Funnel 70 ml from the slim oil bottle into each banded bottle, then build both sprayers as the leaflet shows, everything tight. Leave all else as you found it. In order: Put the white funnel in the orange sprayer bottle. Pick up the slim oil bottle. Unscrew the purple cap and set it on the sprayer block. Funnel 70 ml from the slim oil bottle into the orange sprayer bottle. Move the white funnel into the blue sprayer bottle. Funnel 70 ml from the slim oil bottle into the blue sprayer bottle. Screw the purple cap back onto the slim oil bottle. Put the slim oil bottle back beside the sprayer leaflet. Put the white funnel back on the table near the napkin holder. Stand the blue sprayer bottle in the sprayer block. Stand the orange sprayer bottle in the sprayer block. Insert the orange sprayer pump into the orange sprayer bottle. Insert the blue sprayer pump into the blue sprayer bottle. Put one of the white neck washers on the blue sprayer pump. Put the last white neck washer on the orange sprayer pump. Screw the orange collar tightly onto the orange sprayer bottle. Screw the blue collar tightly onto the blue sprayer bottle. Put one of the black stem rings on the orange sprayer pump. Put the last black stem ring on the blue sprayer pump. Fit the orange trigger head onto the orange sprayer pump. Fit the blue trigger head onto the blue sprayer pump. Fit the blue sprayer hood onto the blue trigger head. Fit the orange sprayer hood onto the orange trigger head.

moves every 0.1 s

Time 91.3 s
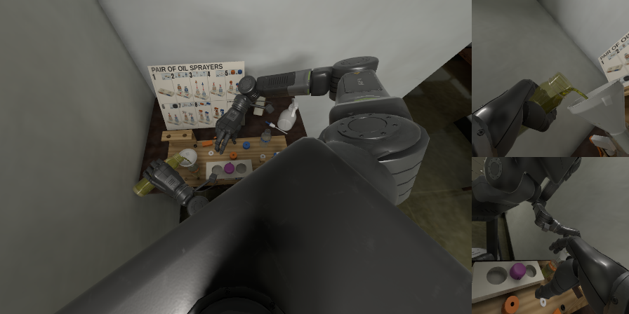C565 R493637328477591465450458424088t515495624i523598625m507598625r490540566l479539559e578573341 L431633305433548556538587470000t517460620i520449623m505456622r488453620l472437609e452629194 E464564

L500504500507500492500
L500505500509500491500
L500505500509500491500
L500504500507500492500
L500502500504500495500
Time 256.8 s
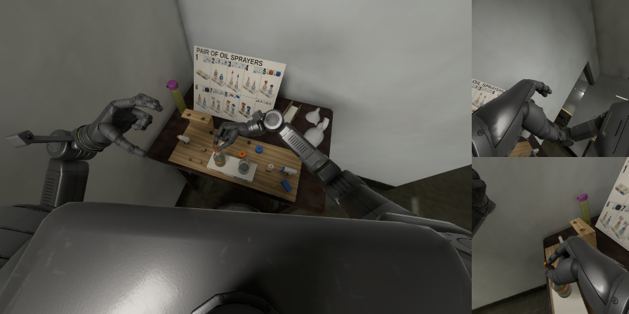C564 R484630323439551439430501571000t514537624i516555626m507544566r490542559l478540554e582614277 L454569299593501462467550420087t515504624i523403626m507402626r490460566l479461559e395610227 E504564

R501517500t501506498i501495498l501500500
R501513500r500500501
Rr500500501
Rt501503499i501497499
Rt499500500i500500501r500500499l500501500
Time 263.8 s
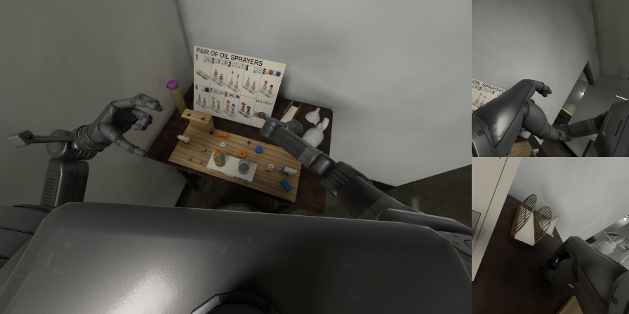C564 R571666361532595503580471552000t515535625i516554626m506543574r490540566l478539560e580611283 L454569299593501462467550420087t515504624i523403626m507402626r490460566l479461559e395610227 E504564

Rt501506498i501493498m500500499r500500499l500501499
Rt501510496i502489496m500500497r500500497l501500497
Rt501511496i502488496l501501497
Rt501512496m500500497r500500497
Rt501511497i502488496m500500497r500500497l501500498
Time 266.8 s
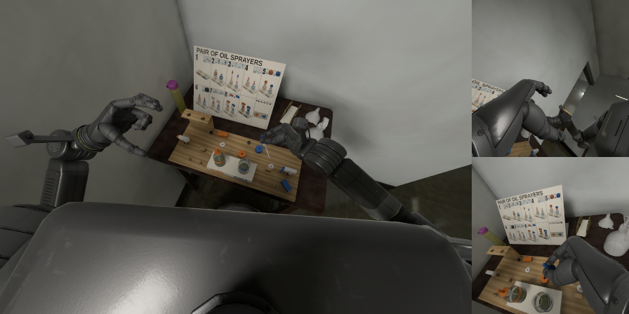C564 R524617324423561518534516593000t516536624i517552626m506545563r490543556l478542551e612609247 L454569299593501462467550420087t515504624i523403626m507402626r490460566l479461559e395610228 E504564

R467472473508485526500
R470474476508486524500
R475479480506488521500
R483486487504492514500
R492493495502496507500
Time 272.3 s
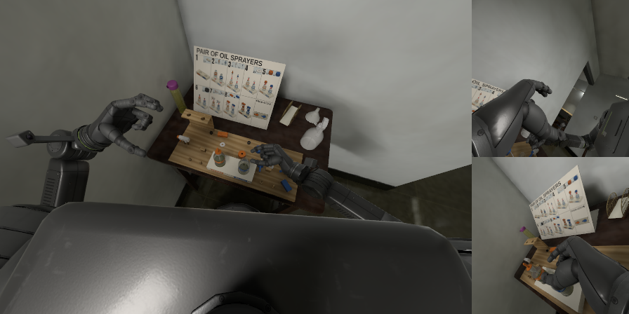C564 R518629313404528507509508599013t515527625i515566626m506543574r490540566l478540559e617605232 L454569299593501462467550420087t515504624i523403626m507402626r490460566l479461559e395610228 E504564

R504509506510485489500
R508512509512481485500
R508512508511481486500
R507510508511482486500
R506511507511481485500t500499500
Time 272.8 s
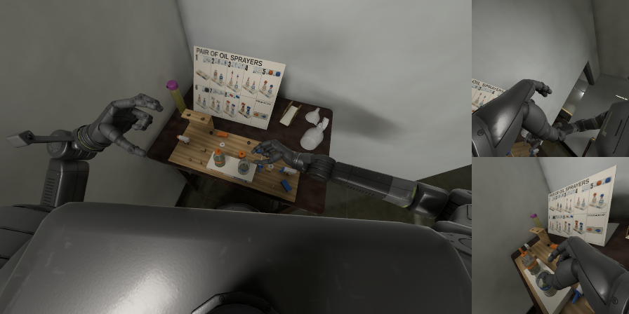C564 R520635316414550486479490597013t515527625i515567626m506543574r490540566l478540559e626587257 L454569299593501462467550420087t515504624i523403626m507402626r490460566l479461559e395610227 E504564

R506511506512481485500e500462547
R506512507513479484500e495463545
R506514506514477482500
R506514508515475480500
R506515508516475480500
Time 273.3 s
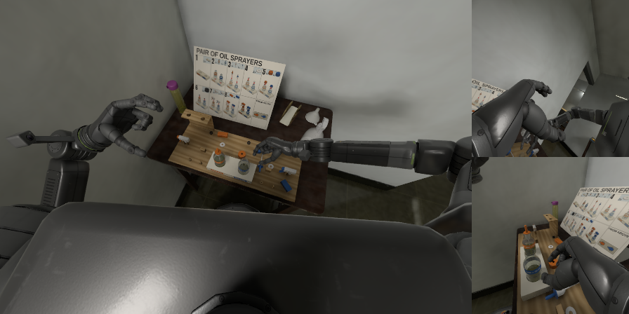C564 R524643318441576474440481578014t515526625i515567626m506543574r490540566l478540559e623569279 L454570299593501462467550420087t515504624i523403626m507402626r490460566l479461559e395611227 E504564

R505515507516475480500
R505515505515475480500
R505515506516474480500
R506516506516474480500
R505515505515476481500
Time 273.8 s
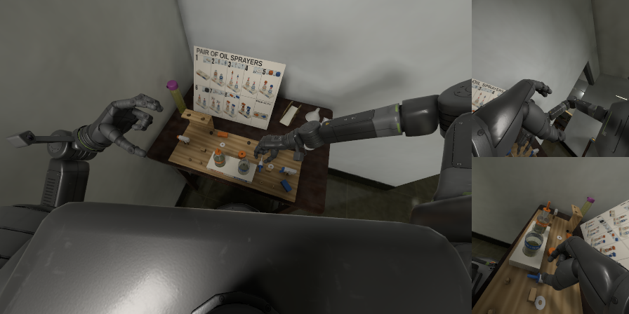C564 R529652321480596481409490540014t515526625i515567626m506543574r490540566l478540559e610554298 L454570299593501462467550420087t515504624i523403626m507402626r490460566l479461559e395611227 E504564

R505514504514478483500
R503510502510484487500
hold
R501500500501498498500
hold
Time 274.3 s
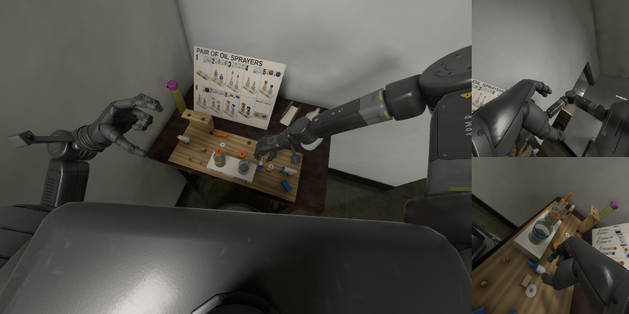C564 R531656323498599490403500523014t515526625i515567626m506543574r490540566l478540559e599547306 L454570299593500462467550420087t515504624i523403626m507402626r490460566l479461559e395611227 E504564

hold
hold
hold
R499499498
hold
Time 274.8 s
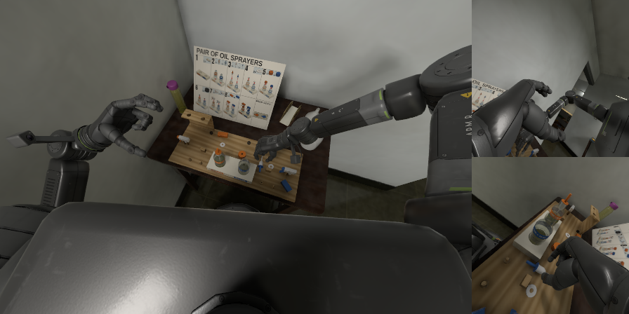C564 R530655322498599490403500523014t515526625i515567626m506543574r490540566l478540559e599546306 L454570299593501462467550420087t515504624i523403626m507402626r490460566l479461559e395611227 E504564

hold
hold
R500509499
R500517498
R500520497
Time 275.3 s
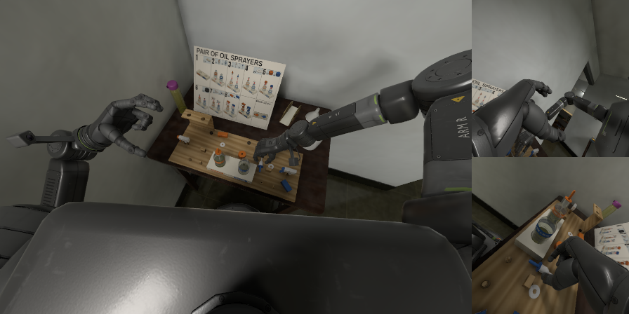C564 R530660321498599490403500523014t515526625i515567626m506543574r490540566l478540559e598549306 L454570299593501462467550420087t515504624i523403626m507402626r490460566l479461559e395611227 E504564

R500516499
R500514499
R501511499
R501506499
hold
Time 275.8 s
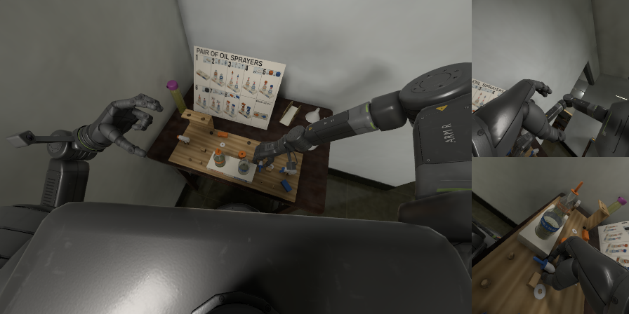C564 R530665321498599490403500523014t515526625i515567626m506543574r490540566l478540559e598556306 L454570299593501462467550420087t515504624i523403626m507402626r490460566l479461559e395611227 E504564

hold
Rt500504500i500496500
Rt501506500i501494500
Rt500506500i501493500
Rt500506500i501493500
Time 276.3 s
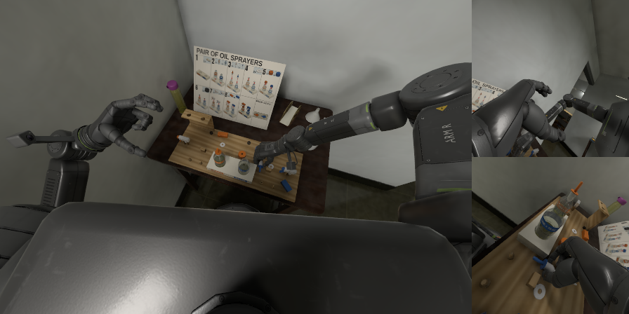C564 R530665321498599490403500523006t515531625i516562626m506543574r490540566l478540559e598556306 L454570299593501462467550420087t515504624i523403626m507402626r490460566l479461559e395611227 E504564

Rt500505500i501493500
Rt500504498i500495498
Rt501508497i501492496m500500498r500500498l501500499
Rt501513496i502488495m500500497r500500497l501500497
Ri502489496
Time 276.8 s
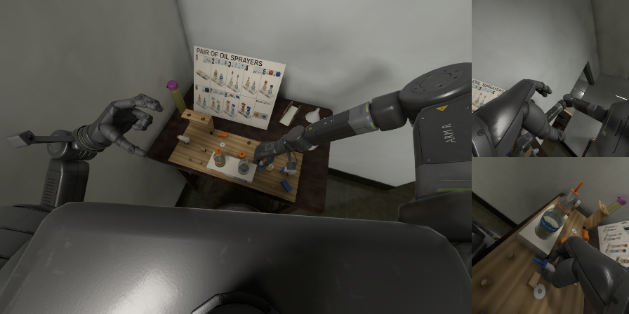C564 R530665321498599490403500523004t515532624i516560625m506543572r490540564l479540557e598556306 L454570299593501462467550420087t515504624i523403626m507402626r490460566l479461559e395611227 E504564

Rm500500497r500500497
R500498500m500500497r500500497l500500498
R500490500m500500497l500500498
R501480501m500500497r500500497l500500498
R501473502m500500497l500501498
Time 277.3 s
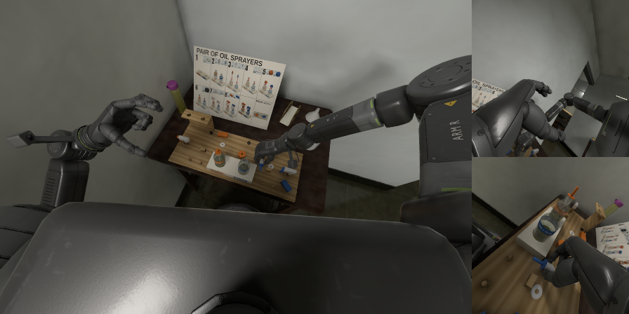C564 R530660321497599490403500523004t515532625i516560625m507544568r490540560l479540554e598552306 L454570299593501462467550420087t515504624i523403626m507402626r490460566l479461559e395611227 E504564

R501474502m500500497r500501497l500501498
R501483501
Rm500500497l500501498
R501499500r499501499
hold
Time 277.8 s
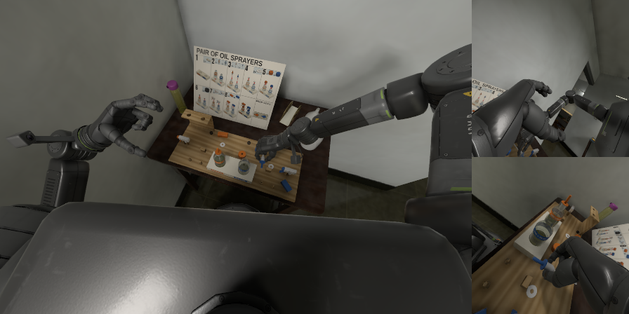C564 R530655322497599490403500523004t515532625i516560625m507544564r490541557l478541551e599546306 L454570299593501462467550420087t515504624i523403626m507402626r490460566l479461559e395611227 E504564

Rt502512496m500501498r500501499
hold
hold
Rt501511497r499502499
R501500501
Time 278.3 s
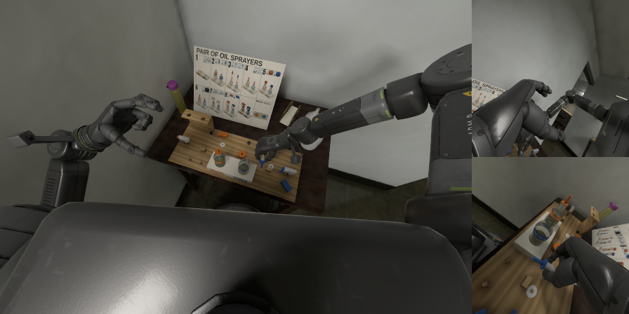C564 R530655322498599490403500523005t515532624i516560625m507545562r490543556l478542551e599546306 L454570299593501462467550420087t515504624i523403626m507402626r490460566l479461559e395611227 E504564

hold
hold
hold
R498489498495507507500
R496479497491514515500
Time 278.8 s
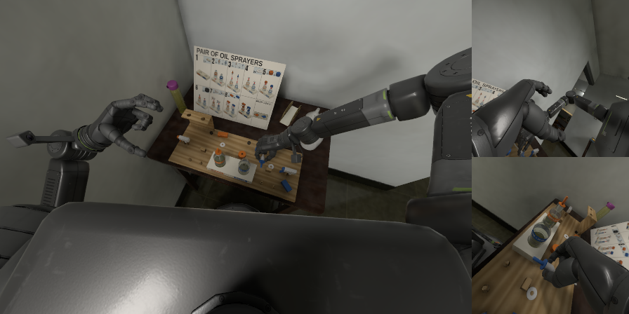C564 R530652321492599486404496528005t515532624i516560625m507545562r489543556l478542551e600546305 L454570299593500462467550420087t515504624i523403626m507402626r490460566l479461559e395611227 E504564

R495472496488520521500
R494470496487522523500
R493469495486523524500
R493469495486523524500
R493470495487523524500
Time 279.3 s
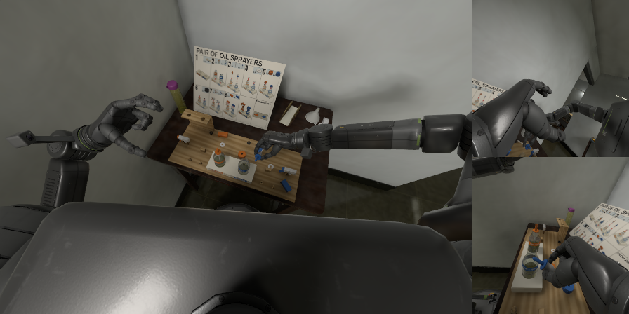C564 R524637319449583477428473564005t515532624i516560625m507545562r489543556l478542551e619558288 L454570299593501462467550420087t515504624i523403626m507402626r490460566l479461559e395611227 E504564

R492470495487523524500
R493472494487522523500
R493474494488521521500
R494477495489519519500
R494479495490517517500
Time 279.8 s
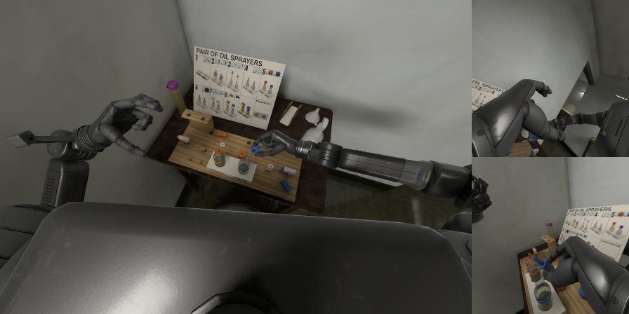C564 R519623317417555487466470589005t515532624i516560625m507545562r489543556l478542551e628576266 L454570299593501462467550420087t515504624i523403626m507402626r490460566l479461559e395611227 E504564

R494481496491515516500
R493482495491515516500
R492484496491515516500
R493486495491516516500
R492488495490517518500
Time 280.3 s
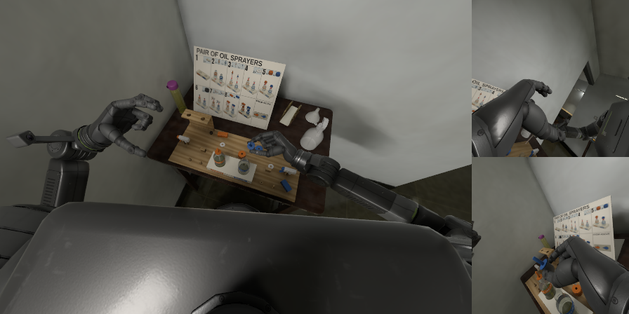C564 R515614315405530503496479598005t515532624i516560625m507545562r489543556l478542551e623597244 L454570299593501462467550420087t515504624i523403626m507402626r490460566l479461559e395611227 E504564

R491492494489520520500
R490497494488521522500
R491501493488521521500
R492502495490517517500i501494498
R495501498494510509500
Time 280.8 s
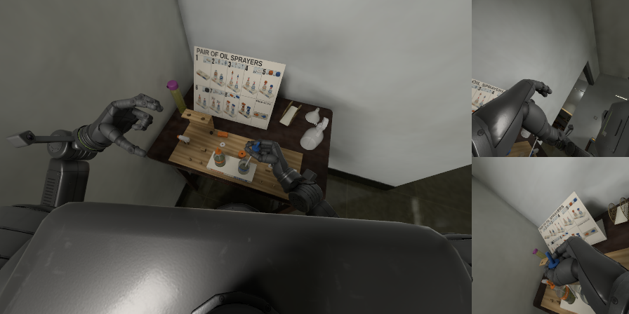C564 R512612313405502530530501595000t516540623i517552623m507545562r489543556l478542551e594618212 L454570299592501462467550420087t515504624i523403626m507402626r490460566l479461559e395611228 E504564

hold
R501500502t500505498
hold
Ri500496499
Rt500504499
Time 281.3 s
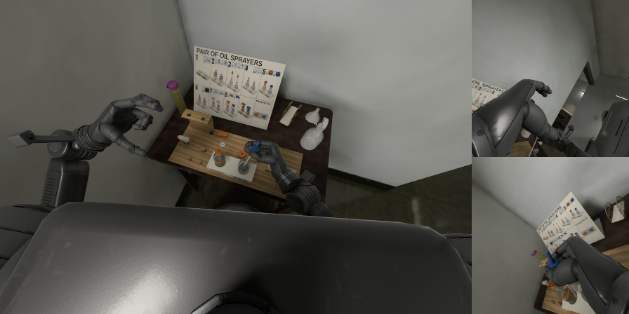C564 R511612313405502532532503595000t516540622i517552623m507545562r489543556l478542551e589619209 L454570299593501462467550420087t515504624i523403626m507402626r490460566l479461559e395611228 E504564

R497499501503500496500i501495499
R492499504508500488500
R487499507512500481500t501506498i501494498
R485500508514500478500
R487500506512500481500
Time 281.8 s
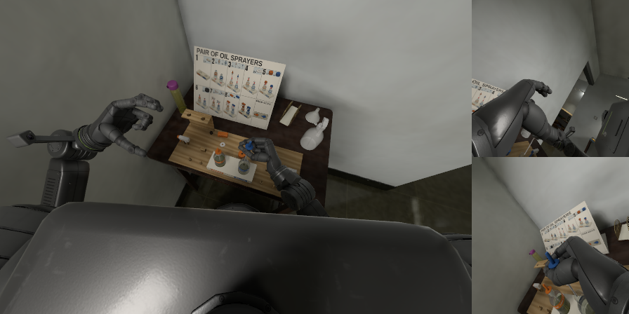C564 R506613315408520533529479593000t516540623i517551623m507545562r489543556l478542551e586622212 L454570299593501462467550420087t515504624i523403626m507402626r490460566l479461559e395611228 E504564

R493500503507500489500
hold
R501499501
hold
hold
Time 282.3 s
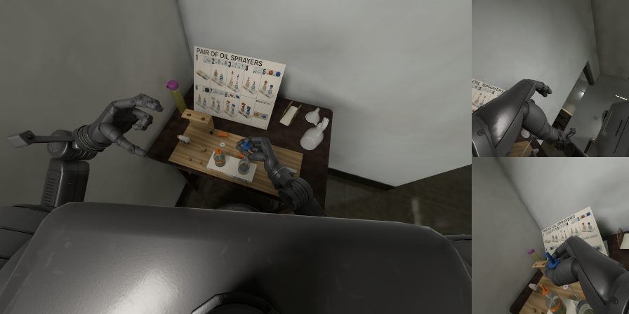C564 R505613315409524534528474592000t516540623i517551623m507545562r489543556l478542551e584623213 L454570299593501462467550420087t515504624i523403626m507402626r490460566l479461559e395611228 E504564

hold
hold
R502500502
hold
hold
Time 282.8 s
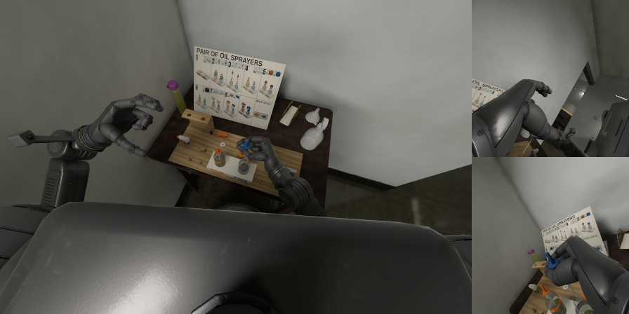C564 R505613316409524534528474592000t516540623i517551623m507545562r489543556l478542551e584623213 L454570299593501462467550420087t515504624i523403626m507402626r490460566l479461559e395611228 E504564

hold
R501507500499500500500
R501515499498500500500
R501524499497500500500
R501528501497500501500
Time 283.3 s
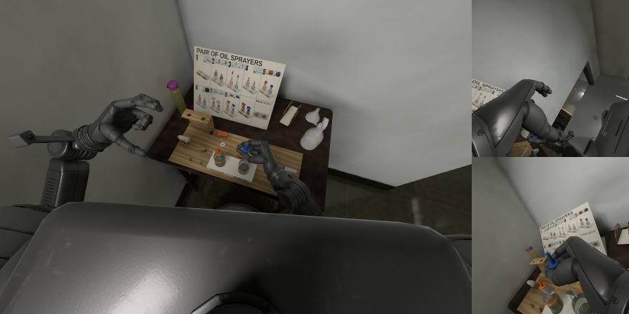C564 R505620315409525534528476593000t516540623i517551623m507545562r489543556l478542551e584622212 L454570299593501462467550420087t515504624i523403626m507402626r490460566l479461559e395611228 E504564

R501531502
R501531502499500500500
R501526501
R501520501i501494498
R501511501
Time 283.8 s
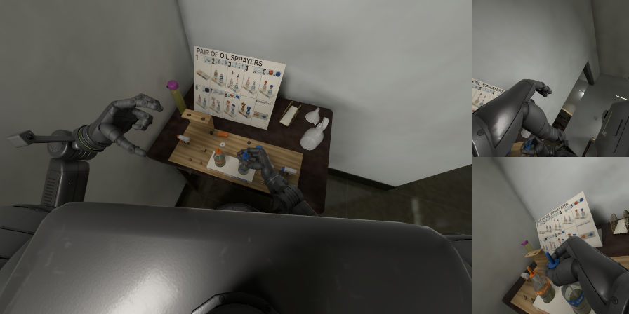C564 R505632316409525533528478593000t516540623i517551624m507545562r489543556l478542551e585622213 L454570299593501462467550420087t515504624i523403626m507402626r490460566l479461559e395611228 E504564

hold
hold
hold
R501500501t500503499i500497499
R501501501t500501500i500499500
